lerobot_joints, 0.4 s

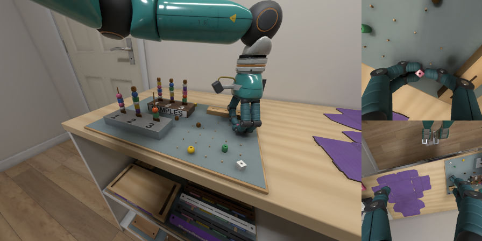R joints 134 73 -67 108 127 -110 -16, 371 -172 387, 0 0 -100, 0 100 0, 126, tips 0 -75 146, 12 74 147, -12 74 147. L joints 89 43 -70 90 -97 85 100, 504 79 9, -5 -5 -100, 81 58 -7, 6, tips 0 13 129, 12 -10 131, -12 -10 131. Torso joints 431. Base. Head 34 29. Camera 178 51 192, 73 49 -48, 56 -83 0
{"right_j1.pos": 133.8, "right_j2.pos": 72.9, "right_j3.pos": -66.6, "right_j4.pos": 107.7, "right_j5.pos": 127.5, "right_j6.pos": -109.6, "right_j7.pos": -16.2, "right_grip.pos": 100, "right_thumb_x.pos": 0.0, "right_thumb_y.pos": -74.9, "right_thumb_z.pos": 145.6, "right_index_x.pos": 11.5, "right_index_y.pos": 73.7, "right_index_z.pos": 146.7, "right_middle_x.pos": -11.5, "right_middle_y.pos": 73.7, "right_middle_z.pos": 146.7, "left_j1.pos": 89.2, "left_j2.pos": 43.3, "left_j3.pos": -69.6, "left_j4.pos": 89.9, "left_j5.pos": -97.5, "left_j6.pos": 84.8, "left_j7.pos": 100.4, "left_grip.pos": 5, "left_thumb_x.pos": 0.0, "left_thumb_y.pos": 13.3, "left_thumb_z.pos": 128.9, "left_index_x.pos": 11.5, "left_index_y.pos": -10.3, "left_index_z.pos": 130.6, "left_middle_x.pos": -11.5, "left_middle_y.pos": -10.3, "left_middle_z.pos": 130.8, "t1.pos": 430.8, "forward.pos": 0.0, "left.pos": 0.0, "turn_left.pos": 0.0, "pan.pos": 34.0, "tilt.pos": 28.9}

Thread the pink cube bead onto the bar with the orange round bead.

{"right_j1.pos": 133.8, "right_j2.pos": 72.9, "right_j3.pos": -66.6, "right_j4.pos": 107.7, "right_j5.pos": 127.5, "right_j6.pos": -109.6, "right_j7.pos": -16.2, "right_grip.pos": 100, "right_thumb_x.pos": 0.0, "right_thumb_y.pos": -74.9, "right_thumb_z.pos": 145.6, "right_index_x.pos": 11.5, "right_index_y.pos": 73.6, "right_index_z.pos": 146.8, "right_middle_x.pos": -11.5, "right_middle_y.pos": 73.6, "right_middle_z.pos": 146.8, "left_j1.pos": 89.6, "left_j2.pos": 43.7, "left_j3.pos": -69.3, "left_j4.pos": 90.5, "left_j5.pos": -97.0, "left_j6.pos": 85.4, "left_j7.pos": 100.4, "left_grip.pos": 3, "left_thumb_x.pos": 0.0, "left_thumb_y.pos": 13.1, "left_thumb_z.pos": 128.8, "left_index_x.pos": 11.5, "left_index_y.pos": -10.1, "left_index_z.pos": 130.2, "left_middle_x.pos": -11.5, "left_middle_y.pos": -8.5, "left_middle_z.pos": 130.0, "t1.pos": 430.7, "forward.pos": 0.0, "left.pos": 0.0, "turn_left.pos": 0.0, "pan.pos": 34.0, "tilt.pos": 28.8}
